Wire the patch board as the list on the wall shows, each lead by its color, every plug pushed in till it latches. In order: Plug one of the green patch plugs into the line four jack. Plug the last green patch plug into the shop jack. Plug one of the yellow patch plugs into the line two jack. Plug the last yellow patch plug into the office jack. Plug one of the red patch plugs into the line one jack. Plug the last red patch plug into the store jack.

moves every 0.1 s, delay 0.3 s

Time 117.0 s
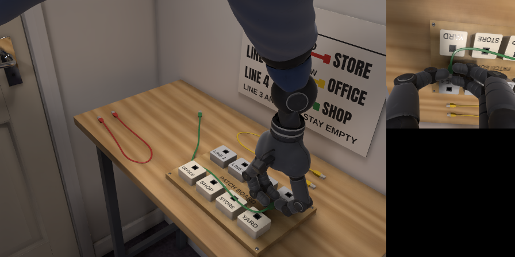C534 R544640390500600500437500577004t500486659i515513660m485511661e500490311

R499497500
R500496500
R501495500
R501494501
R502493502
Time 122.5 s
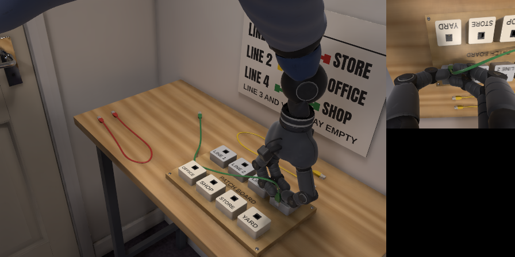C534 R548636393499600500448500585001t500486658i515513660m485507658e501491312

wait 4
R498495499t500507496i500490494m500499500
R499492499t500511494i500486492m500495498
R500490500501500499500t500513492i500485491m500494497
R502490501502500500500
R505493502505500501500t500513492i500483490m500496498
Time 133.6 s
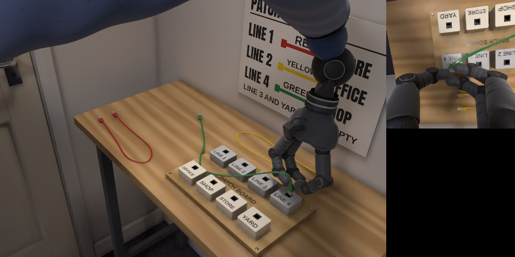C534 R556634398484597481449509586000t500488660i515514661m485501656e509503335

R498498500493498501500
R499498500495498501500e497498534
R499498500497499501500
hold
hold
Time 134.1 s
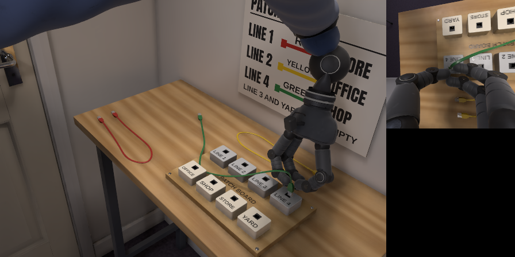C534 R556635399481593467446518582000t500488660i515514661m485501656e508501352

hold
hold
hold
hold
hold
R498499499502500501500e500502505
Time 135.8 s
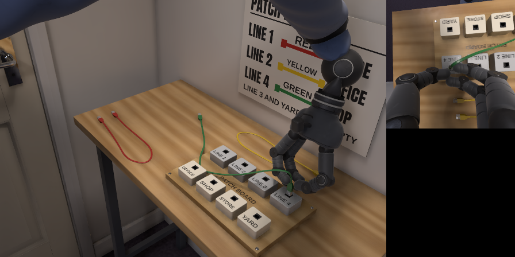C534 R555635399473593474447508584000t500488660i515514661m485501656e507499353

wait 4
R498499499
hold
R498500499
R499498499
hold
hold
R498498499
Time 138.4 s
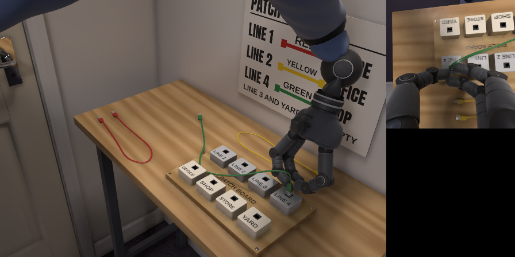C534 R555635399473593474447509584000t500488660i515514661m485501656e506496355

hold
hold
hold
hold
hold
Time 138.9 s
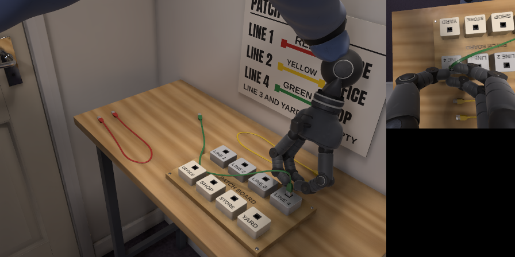C534 R555635399473593474447509584000t500488660i515514661m485501656e506496355

hold
R498497499
hold
R498497499
Rt500513490i500482489
R498498499
hold
R499499499
R499500499
hold
R498500499
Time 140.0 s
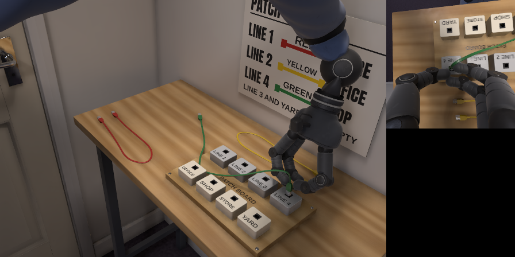C534 R555635399473593474447509584000t500488660i515514661m485501656e506496355

hold
R499500499
R499501499
R499498499
hold
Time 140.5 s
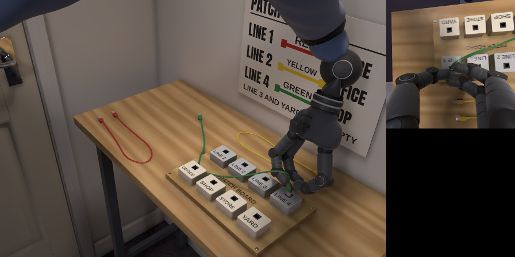C534 R555635399473593474447509584000t500488659i515515661m485501656e506496355

hold
hold
hold
hold
hold
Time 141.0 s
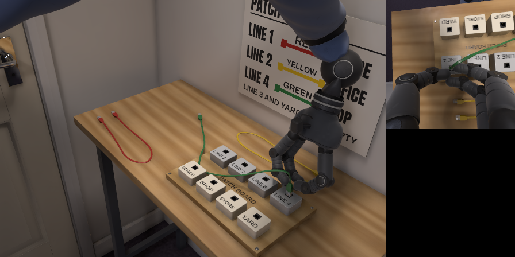C534 R555635399473593474447509584000t500488659i515515661m485501656e506496355

hold
hold
R498499499
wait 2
R498499499
hold
Rt500513492i500481488
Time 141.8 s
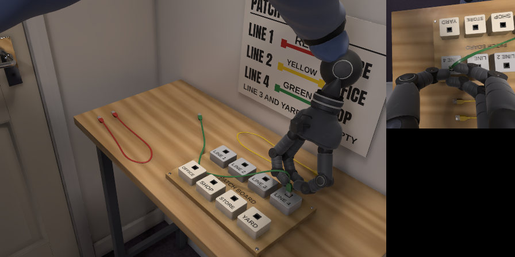C534 R555635399473593474447509584000t500488659i515515661m485501656e506496355

hold
R498498499
R498498499
hold
R498499499
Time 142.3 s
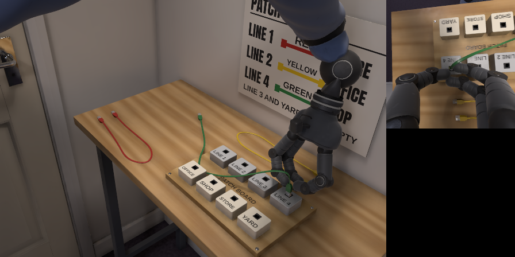C534 R555636399473593474447509584000t500488659i515514661m485501656e506496355

hold
hold
hold
hold
hold
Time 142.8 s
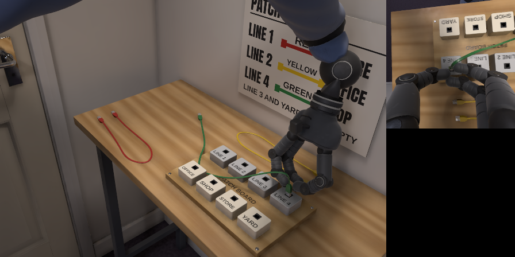C534 R555636399473593474447509584000t500488659i515514661m485501656e506497355

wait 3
R499499500
hold
R499500499
R499501499
R498501499
R498500499
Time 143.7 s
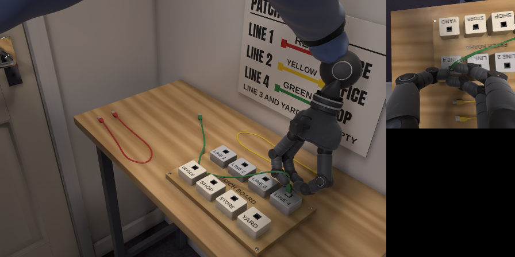C534 R555636399473593474447509584000t500488659i515514661m485501656e506497355

R498500499
R498501499
hold
R499501500
R498501500
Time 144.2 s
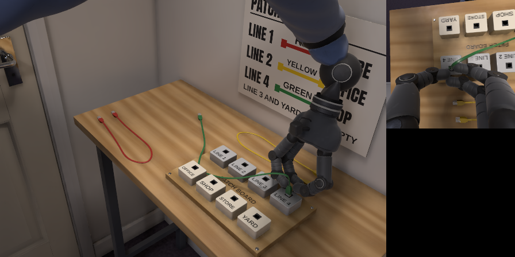C534 R555637399473593474447509584000t500488659i515514661m485501656e506498355

R499498499
R498498499
hold
hold
hold
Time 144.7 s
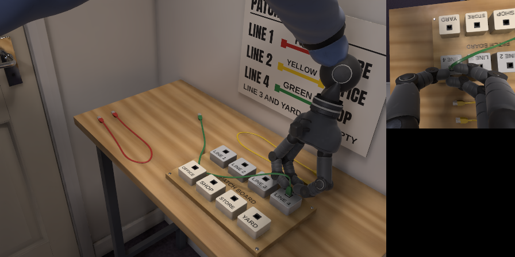C534 R555638399473593474447508584000t500488660i515514661m485501656e506498356

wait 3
R498497500
hold
hold
R498496499
hold
R498497499i500480487m500497498
hold
Rt500510494i500485491m500498499
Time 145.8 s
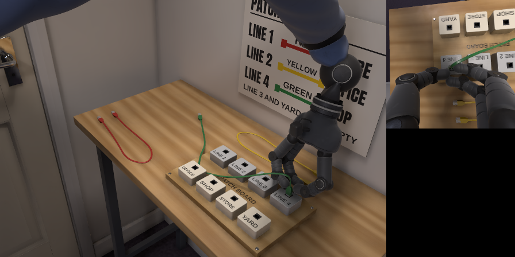C534 R555637399473593474447509584000t500488660i515514661m485501656e506498355

Rt500504498i500495497m500499499
Rt500499500i500501500m500501500
Rt500498500i500502500m500503500
Rt500496500i500504500m500504500
Rt500494500i500507500m500509501
Rt500493499m500513503
Rt500496499i500501500m500512503
Rm500509503
Ri500498499
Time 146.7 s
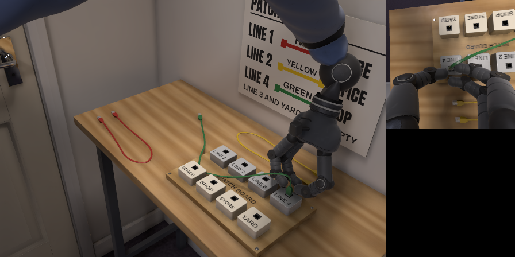C534 R555637399473593474447509584013t500480660i515520661m485512658e506498355

hold
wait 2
R500497500501500499500
R501495502502500498500
R503494504504500496500
R505493505506500494500
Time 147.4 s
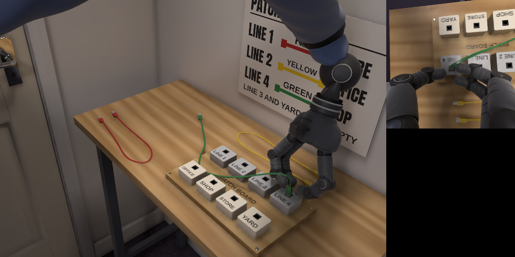C534 R555637399473593474447508584016t500480659i515518660m485518660e506497355

R507491506508500492500e500496474
R507490506509500491500e497491474
R502485508507500493500e498494482
R497479511e499498495
R494475516501499499500e497494506
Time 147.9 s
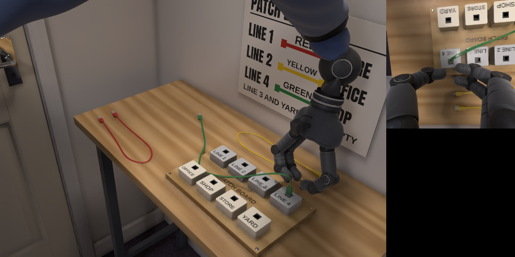C534 R560634403485598485448505585016t500480659i515518660m485518660e505493342

R490474520501496499500
R484476526502493498500
R478481533503491498500
R474487536504489498500
R473493537504487498500
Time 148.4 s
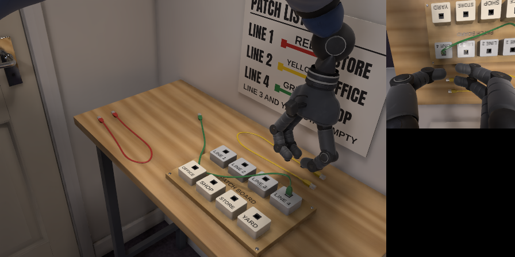C534 R556622413490599489443504582016t500480659i515518660m485518660e502487342

R472496537505485498500
R472497537506485498500
R473498536506485499500
R473498536506484499500e498498516
R472499537506483499500
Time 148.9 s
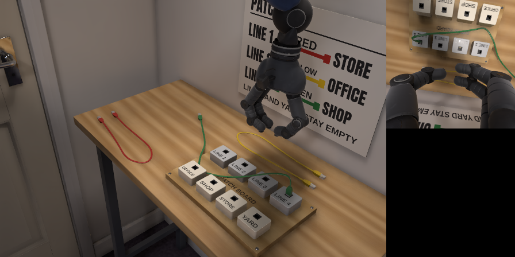C534 R542619434497600494424501565016t500480659i515518660m485518660e500483348

R472499537507483499500
R473502535507484500500
R474505535507484500500
R475509536507484500500
R475513535506485501500
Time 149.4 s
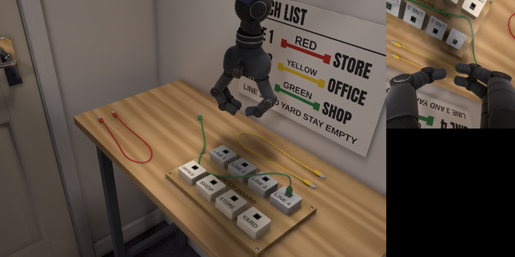C534 R528619453499600503409498541016t500480659i515518660m485518660e498481357

R476517534506486501500
R478522533506487501500
R481525530505489501500
R485527528505490501500
R489526524504493501500
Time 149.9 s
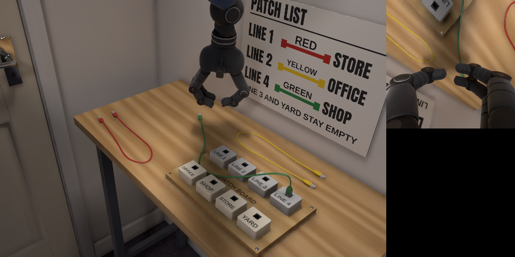C534 R515628474496599512401495513016t500480659i515518660m485518660e498485370

R493523518
R496517513
R498511508501500500500
R499505504
hold
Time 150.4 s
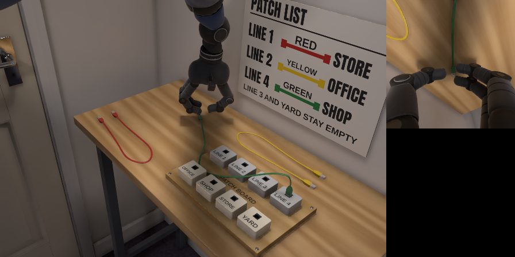C534 R508643488493599516400493500016t500480659i515518660m485518660e498493384

R500498499501500500500
R499498499
hold
hold
hold
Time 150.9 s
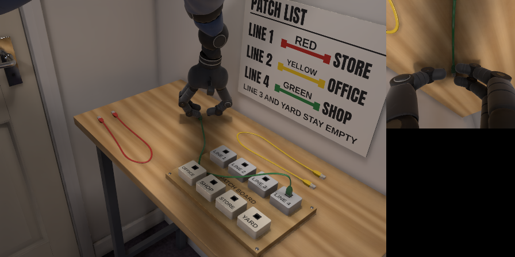C534 R508645490492598516400493499016t500480659i515518660m485518660e498494385

R498499500
R496499501
R494499501500499500500
R494500501
R496500501
R497501501
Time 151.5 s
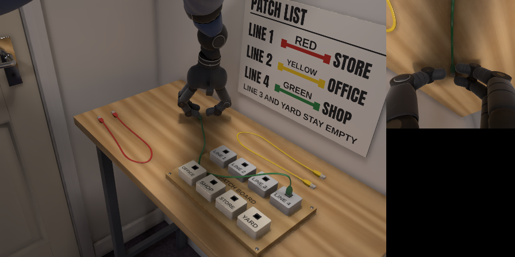C534 R507645490492598516400492498016t500480659i515518660m485518660e498494386

R498502501
R499502501
R499501502
R498501502
R498501501
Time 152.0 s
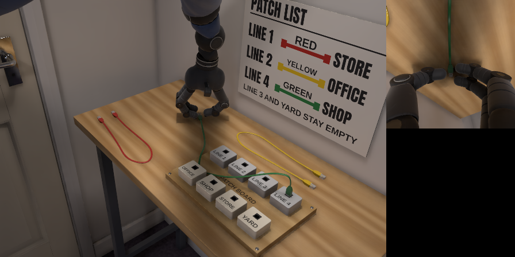C534 R506647491492598516400492498016t500480659i515518660m485518660e498495388

R499500501
R499500501
R498500500
R498501500
R498501501
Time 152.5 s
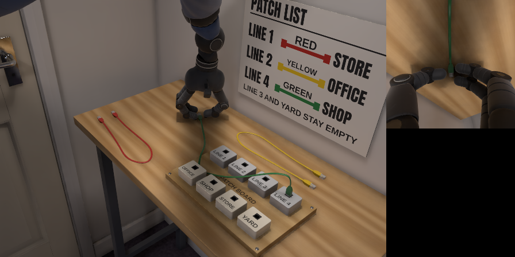C534 R506649493492598516400492498016t500480659i515518660m485518660e498496389

R499500501
R499498499
hold
hold
hold
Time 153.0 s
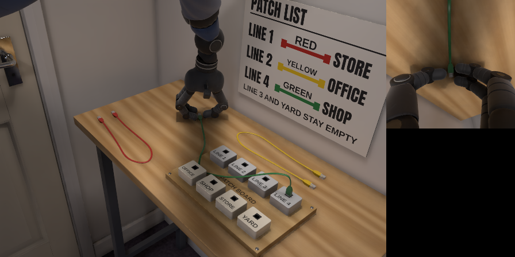C534 R506649493492598516400492498016t500480659i515518660m485518660e498497390

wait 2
R499498499500500499500t500504500i500497501m500497500
R499499498501500498500t500506500i500496501m500495500
Ri500495500
Rt500504500i500495500m500495500
Rt500503500i500495500m500495500
Rt500499499i500500501m500499499
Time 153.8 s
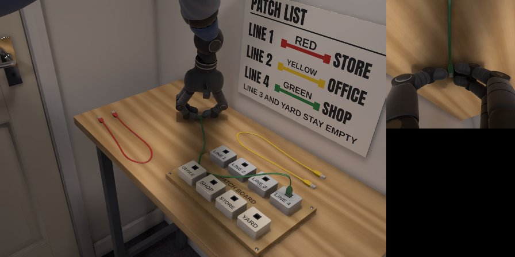C534 R506649493494598517400494498009t500484659i515515660m485515660e498496389

Rt500502498i500498499m500498498
R499499500t500504497m500497497
Rt500502498i500499499m500499499
R499498499t500503498i500498499m500498499
hold
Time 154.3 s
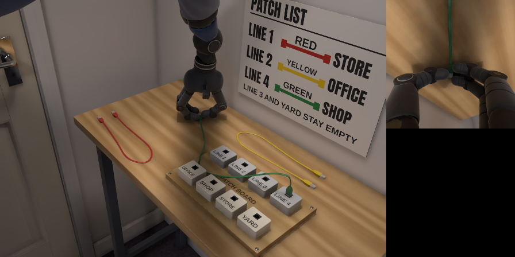C534 R506649493494598517400494498005t500485658i515513660m485513660e498496389

R499497499i500497499m500497499
Rt500504499
R499496500t500504498
R499495499i500496499m500497499
R499495499
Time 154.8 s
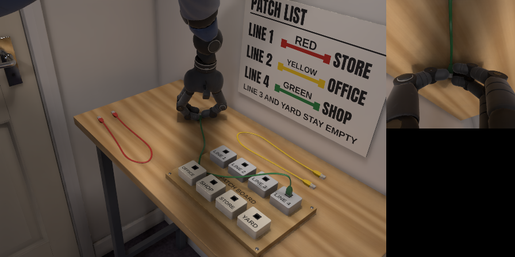C534 R506649493494598517400494498005t500485658i515513659m485512660e498496389

R499495499
R499494500
R498492500
R498490499
R499489499
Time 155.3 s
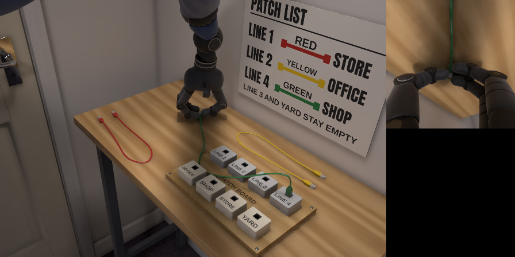C534 R506648493494598517400494498005t500486659i515513660m485512660e497495388

R499489499
R499493499
hold
hold
R498491496
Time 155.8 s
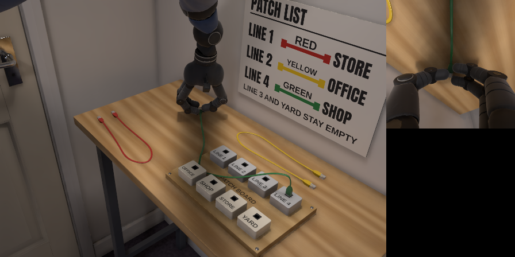C534 R506643493494598517400494498005t500486659i515513660m485512660e497493387

R497484491
R497477487
R496473483
R492470477499500500500
R489470471t500505497i500495497
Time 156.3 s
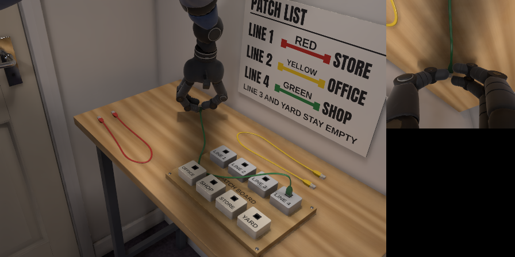C534 R505639490494598517400494498005t500486659i515513660m485512660e497490382

R483475466m500496498
R478481461t500506497
R474486459
R472489458
R473492457e502498464
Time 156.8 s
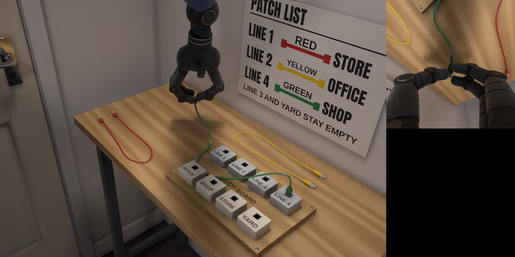C534 R498624473495598518400495499005t500486659i515513660m485512660e499483362

R474494457e501498465
R475495456e501500464
R478496456e500501464
R481498455498504500500e498499466
R485499454497510500500e496496469
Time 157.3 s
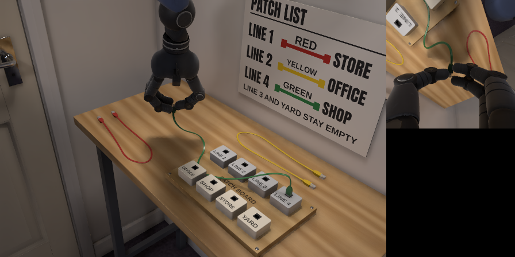C534 R486620452495598518400495499004t500486659i515513660m485512660e499481339

R488500454496515500500e494493472
R491501454496517500500e491492475
R494502455495518499500
R497503456495519499500
R500504457495520500500
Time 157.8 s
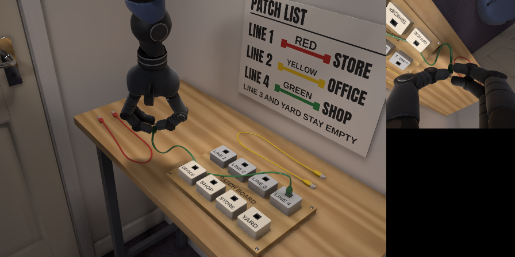C534 R478621427498599515401495516004t500486659i515513660m485512660e496478321

R503504458495520501500
R506505460496520501500
R510507461496519501500e490492485
R517510467496517501500
R523513475496516501500
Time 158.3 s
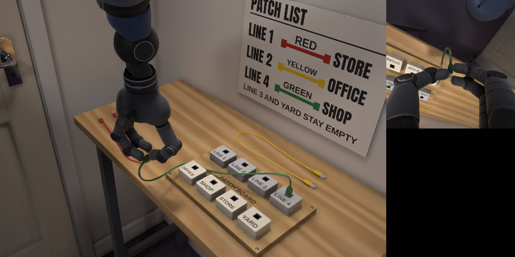C534 R478624403501600508414497551004t500486659i515513660m485512660e489472309

R527515488496514501500
R528516501497511500500
R525515512498507500500
R520513517499504500500
R516511517
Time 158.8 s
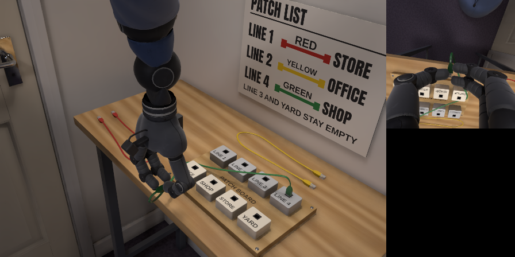C534 R490631391500600501434499575004t500486659i515513660m485512660e491474308

R513508514
R509505510
R506503508
hold
hold
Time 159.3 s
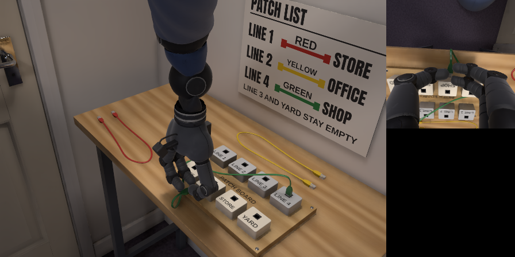C534 R501638399499600500438500578004t500486659i515513660m485512660e498483314

hold
R500499500
R501500500
R502501500
R503502500
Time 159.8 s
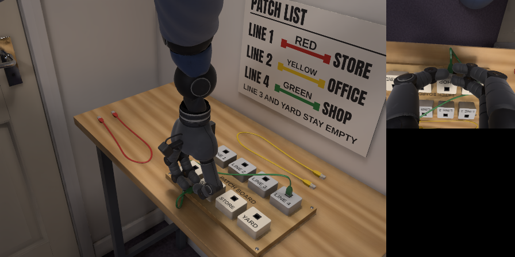C534 R502639400500600500438500578004t500486659i515513660m485512660e498484315

R503502500
R502501500
R499498499
hold
hold
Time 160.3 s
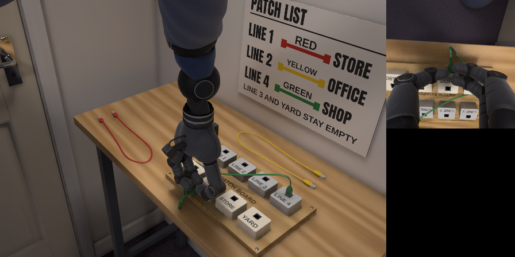C534 R504640401500600500438500578004t500486659i515513660m485512660e499486316

hold
hold
hold
hold
hold
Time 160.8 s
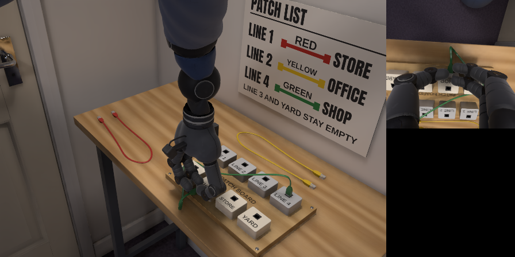C534 R504640401500600500438500578004t500486659i515513660m485512660e499485315

Ri500494497m500497499
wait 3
R499498500
hold
R499499500
hold
hold
R500498500
hold
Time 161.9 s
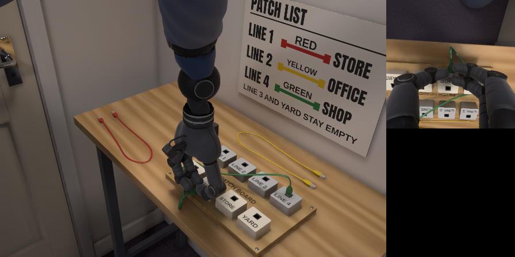C534 R504640401500600500438500578004t500486659i515513660m485512660e499486316

R500497500
R500496501
R501494501
R501494501
R501493501
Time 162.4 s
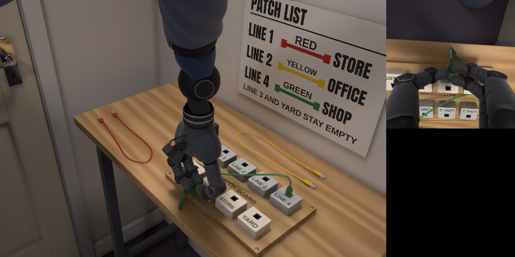C534 R504640401500600500438500578004t500486659i515513660m485512660e499485315

R502494502
R502494502
R501494501
R502494501
R502495502
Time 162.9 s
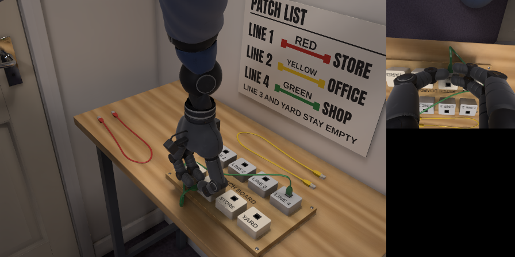C534 R505637402500600500438500578004t500486659i515513660m485512660e498484315

R502497501
hold
R499499500
hold
hold
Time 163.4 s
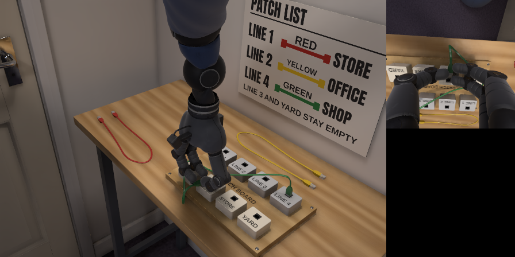C534 R506636403500600500438500578004t500486659i515513660m485512660e498484316

hold
R497498498
R495498496
R494498495
R493500494
R495504495
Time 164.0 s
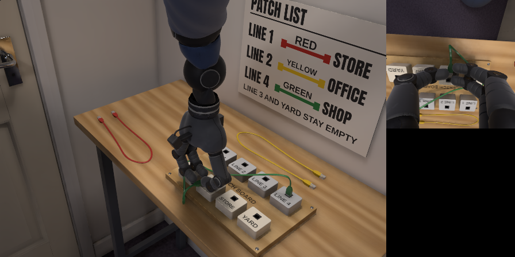C534 R506636402500600500438500578004t500486659i515513660m485512660e498484315

R498506497
R499506498
R499504499
R499501499
hold
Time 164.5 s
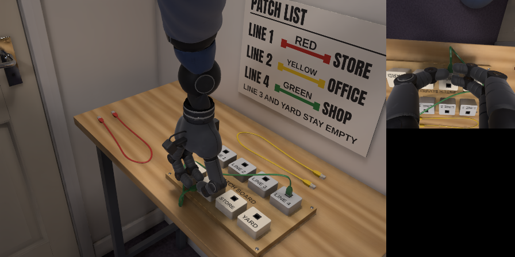C534 R504639400500600500438500578004t500486659i515513660m485512660e498485315

hold
hold
R499500499
R499502499
R498502500
R498501500
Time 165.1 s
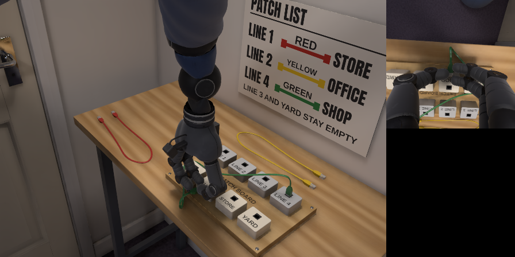C534 R504639400500600500438500578004t500486659i515513660m485512660e499485315

R499498499
hold
hold
hold
hold
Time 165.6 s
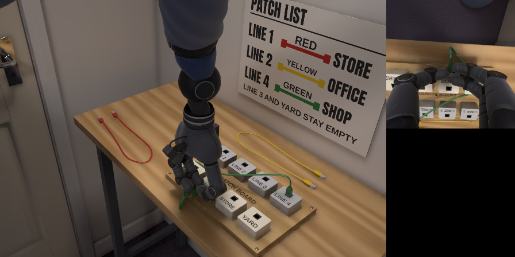C534 R504640400500600500438500578004t500485659i515512659m485511660e499486315

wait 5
R499498500
hold
R499499500
hold
hold
R500498500t500507495i500495498m500498500
hold
R500497500
R500496500
